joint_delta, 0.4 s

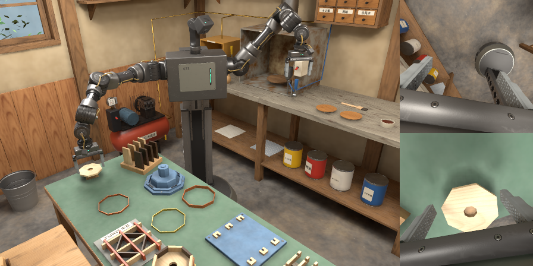R joints 99 48 -128 55 -67 23 -104, 564 -585 69, 0 0 -100, 39 -92 0, 110. L joints -5 140 11 102 -78 49 115, 380 506 424, 0 0 -100, 0 -100 0, 110. Torso joints 735. Base. Camera 1950 -151 920, -89 7 -45, 10 99 -3

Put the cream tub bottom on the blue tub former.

R485494501488510503500500 B500500500
